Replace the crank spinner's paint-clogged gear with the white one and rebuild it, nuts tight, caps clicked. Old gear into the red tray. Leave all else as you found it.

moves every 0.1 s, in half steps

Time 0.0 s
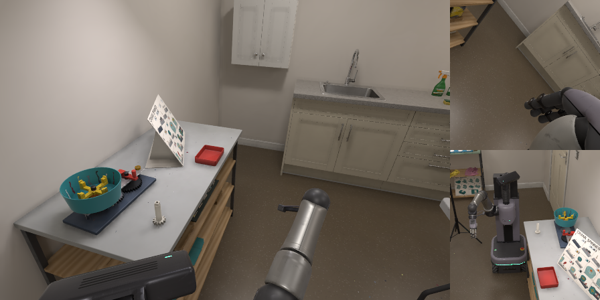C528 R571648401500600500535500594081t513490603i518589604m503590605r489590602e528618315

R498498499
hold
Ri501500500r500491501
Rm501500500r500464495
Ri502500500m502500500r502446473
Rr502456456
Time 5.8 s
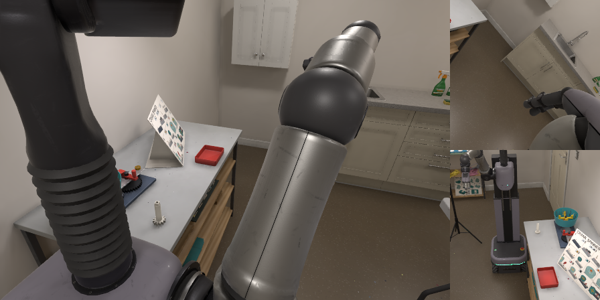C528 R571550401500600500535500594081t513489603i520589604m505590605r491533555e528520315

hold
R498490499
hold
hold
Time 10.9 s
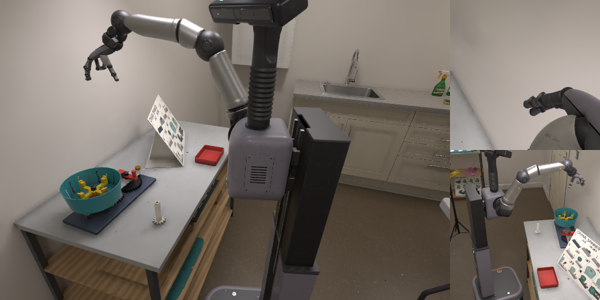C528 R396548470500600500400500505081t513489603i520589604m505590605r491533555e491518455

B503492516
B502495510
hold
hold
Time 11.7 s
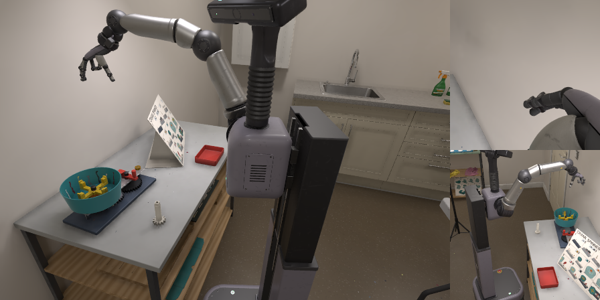C528 R394549468500600500400500502081t513489603i520589604m505590605r491533555e489518456

R494534484500496492500e486508506
R489562472503490484500e476516512
R487592461502486478500e466524517
R486618450504482472500e455534520
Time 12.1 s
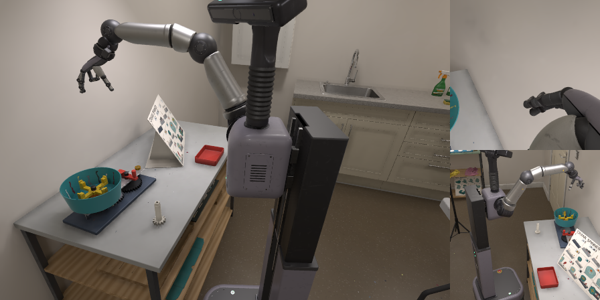C528 R392557464508600501400508498081t513489603i520589604m505590605r491533555e485520458

R488638440503478470500e447542524
R494652427503474468500e442552527
R503660420503470468500e439560532
R511660412503466470500e438570534
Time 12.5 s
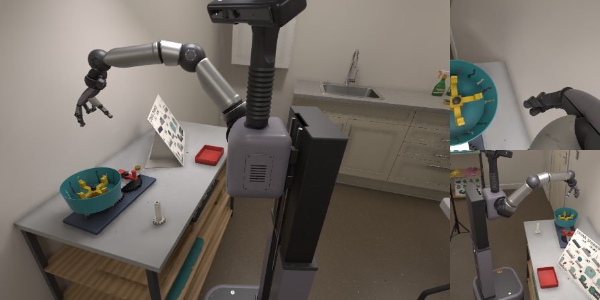C528 R392584452528596506406528482081t513489603i520589604m505590605r491533555e476528462

R516656409502464473500e441578539
R521644408499464481500e444586542
R520628410495464488500e450592544
R521608414493466496500e457596546
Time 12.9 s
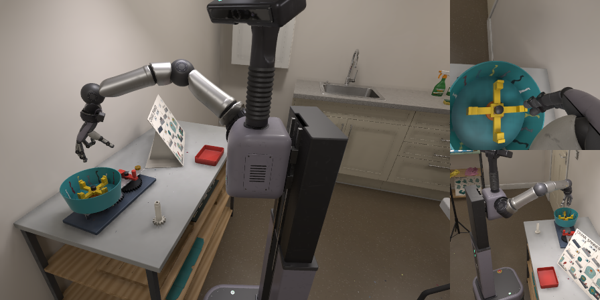C528 R395608438536592512415538463081t513489603i520589604m505590605r491533555e467541468

R514588423491470504500e466598546
R507566433489478509500e474600547
R498546449487484517500e485598550
R489528466487492521500e491594545
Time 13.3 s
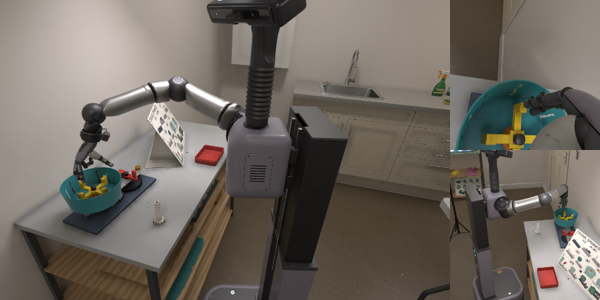C528 R395619427530595511419531451081t513489603i520589604m505590605r491533555e462557475

R482514482488498528500e501588546
R476502497488504528500e507580542
R472494511489508530500e515572542
R470486523490512528500e515562536
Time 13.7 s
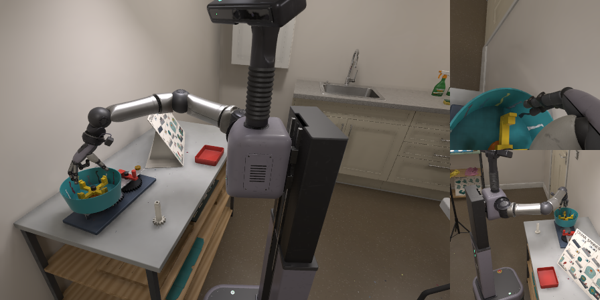C528 R391620427515599504414515451081t513489603i520589604m505590605r491533555e462571482

R472484531493512525500e516556532
R476484533496512522500e517546528
R480486532497512518500
R485488523498510514500
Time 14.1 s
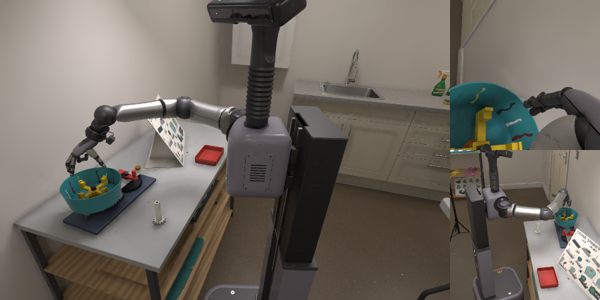C528 R386618432503600500410503456081t513489603i520589604m505590605r491533555e465579487

R492490514
hold
R499496502499502502500
hold
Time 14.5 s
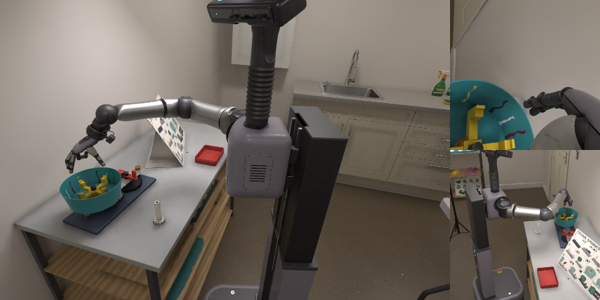C528 R385617434501600500409500458081t513489603i520589604m505590605r491533555e466579488

hold
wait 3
R504498495
hold
hold
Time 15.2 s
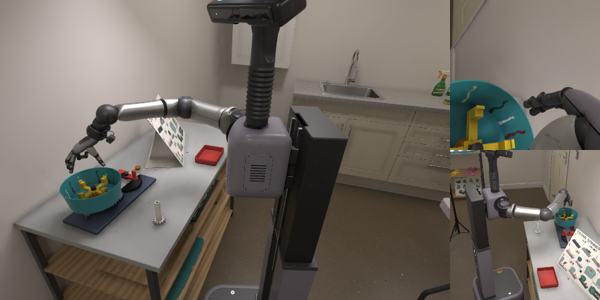C528 R385617434500600500409500459081t513489603i520589604m505590605r491533555e466579488

hold
R501500496t500501500i500499500m500499500
R501512496t500509501i500488501m500491500
R501528496t500511501i500485501m500488500e502526499
R503540497t500515501i500487500m500488500e502534501
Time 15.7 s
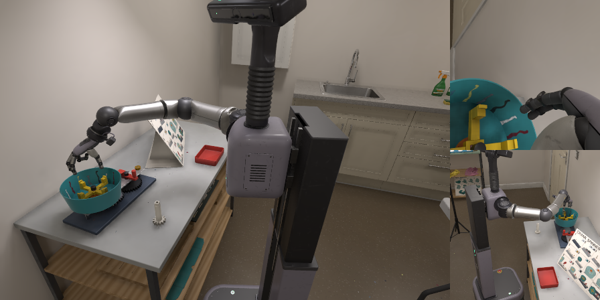C528 R385620433500600500409500459067t513498604i520576605m505580605r491533555e466580488

R503540497t500513500i500489500m500488500
R502528499t500512500i500488500m500488500
Rt500512500i500489500m500488500
Rt500505500i500495500m500493500
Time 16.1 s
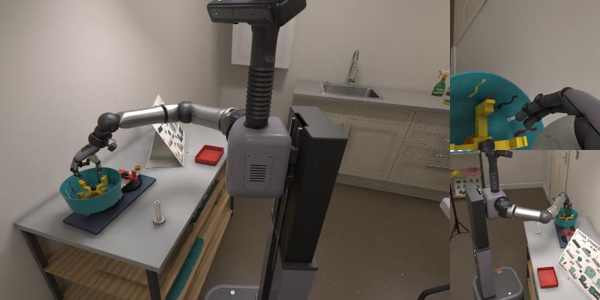C528 R385624433500600500409500459039t513513605i520563605m505566605r491533555e466584488

Rt500504500i500497500m500495500
Rt500503500m500497500
Rt500510498i500494499m500495498r500500499
Rt500502500i500499500m500499500r500501500
Ri500501500
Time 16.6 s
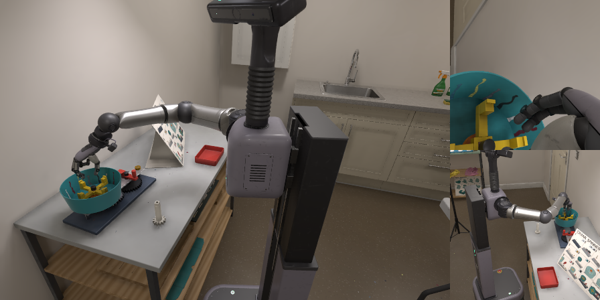C528 R385625433500600500409500459028t513519604i520559605m505561604r491533555e466584488

R502514499m500501501r500500501
R504540499
R504566501
R504578499
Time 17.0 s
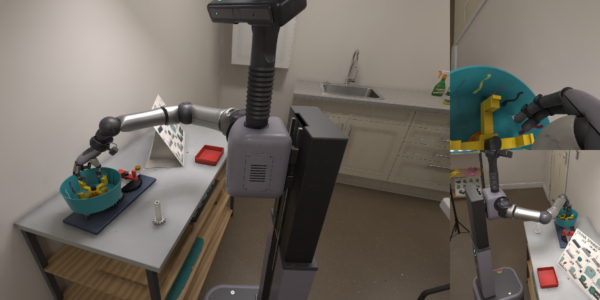C528 R385630434500600500409500459032t513517605i520562605m505562605r491534556e466586489

R502566499
R503542497
hold
hold
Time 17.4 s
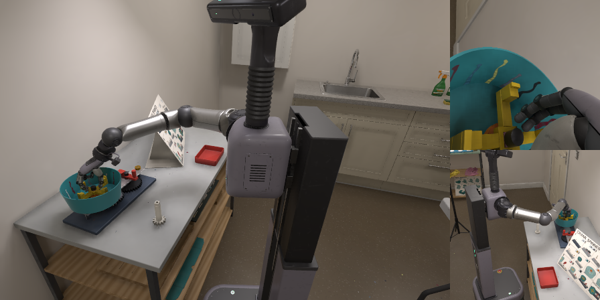C528 R386638434500600500409500459032t513517605i520562605m505562605r491534556e466588488

Rt500506500i500495500m500495500
hold
Ri500495500m500495500
Rt500505500i500495500m500495500
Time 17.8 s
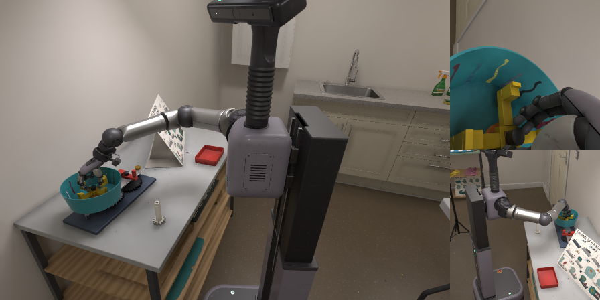C528 R386639434500600500409500459023t513522605i520557605m505558605r491534556e466589488

Rt500504500i500495500m500495500
Rt500504500i500495500m500495500
Rt500504500i500495500m500495500
Rt500503500i500495500m500495500
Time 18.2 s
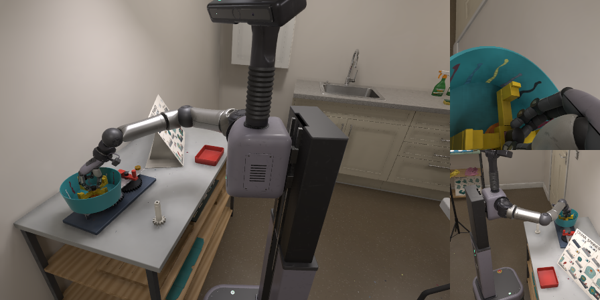C528 R386638434500600500409500459013t513526605i520551606m505551606r491534556e466589488

R501498498t500504499i500498499m500498499
Rt501514496i499494498m500494497r500500498
Rt502523491i498491496m499490495
Rt502525489i498489495m499489494r500500497
R501496498t502525489i498488495m499488494
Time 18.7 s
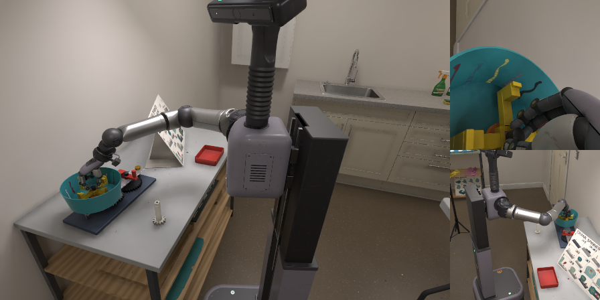C528 R386639434500600500409500459009t514529604i520550605m504550605r491534553e466589488

R500490500r500500498
R500486500r500500498
R500484500r500500498
R500474500e498498499
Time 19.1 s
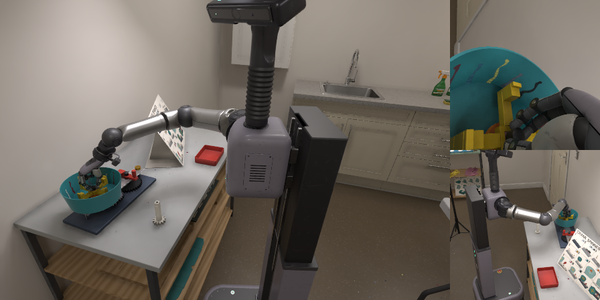C528 R386638434501600500409500459008t514529604i520549604m504550605r491534551e466588488

R500462500i497489496m501488494r500500498
R501466498
Rt499516494i498493498m501490496r500501498
R501488496t499515494r500501498
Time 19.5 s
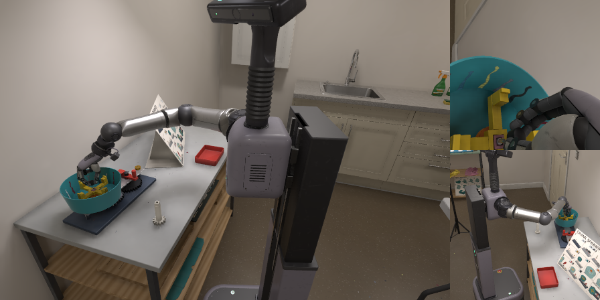C528 R385633434500600500409500459009t514529604i520549605m506551606r491534549e467587489

hold
Rr500501498
hold
R504496493t501515495i498493498m499490496r500501499
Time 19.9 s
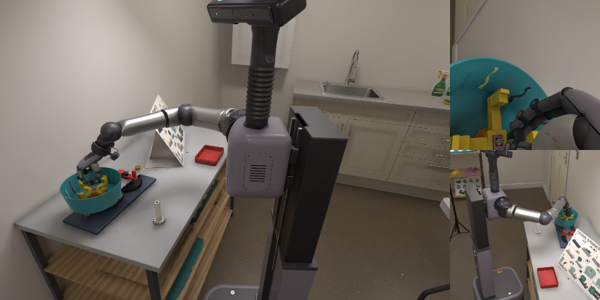C528 R385633434500600500409500459009t512529604i520549605m506552606r491535547e466587489

R522488469499500502500t501513496i499494498m499491496
R539480438t501512496i499495498
R557470412499500504500e492494491
R565468398t501511497i499496499m500492497e489496486
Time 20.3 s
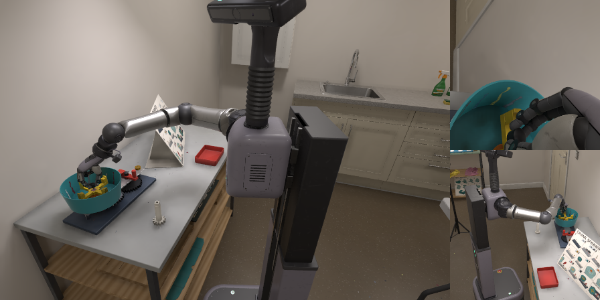C528 R390630426499600499409499459009t512528604i520549605m505551606r491536547e466586488

R569472391497500503500
R570484389497500503500t501513496i499495498m500491496
R566512394497500503500t501514495i498494498
R561546405497500503500t501515495e481530465
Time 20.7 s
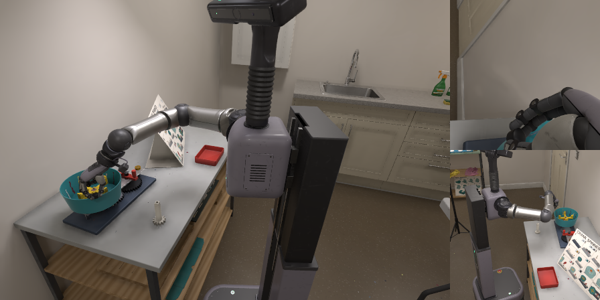C528 R402629407497600498409496459009t512528604i520549605m505551606r491536547e463585484

R546582428497500503500
R532608453497500503500t501512496i499495498m500492496
R518622474t501510497i499496499m500493497
R509628490499500504500e508564486
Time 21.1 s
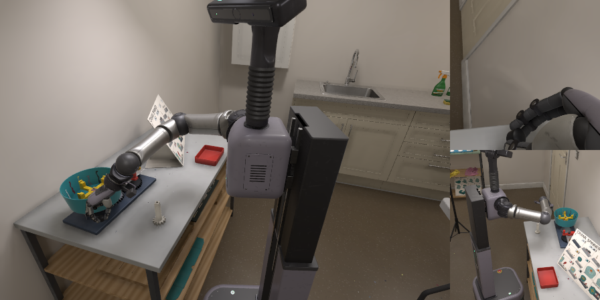C528 R407646399495600496409494459010t513528604i520550605m505551606r491536547e461593479

R506626495e513568485
R502616499t501510497
R502592499499500502500
R502564499t501508498i499496499m500495498
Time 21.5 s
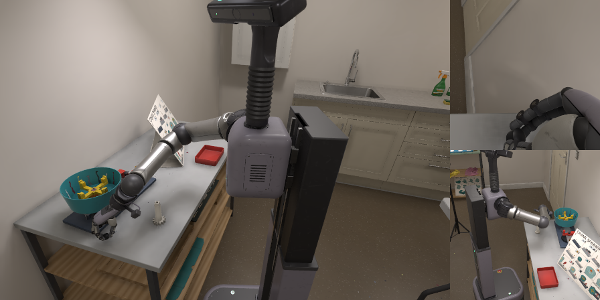C528 R407664399494600496409493459010t513528604i520550606m505551606r491536547e463603477

R502536499t500503499i500499499m500498499
Rt500499500i500501500m500501500
Rt500498500i500502500m500502500
Rt500497500i500503500m500503500
